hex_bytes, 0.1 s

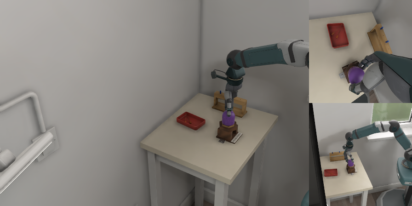R 270 821 1253, -11 80 -59, 14 60 79, 61, tips 15 9 124, 21 85 125, 4 85 125. Camera 923, -2 51 86, 100 5 0

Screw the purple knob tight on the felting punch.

8177FF80280266A5E85CC800800800800800800800800800
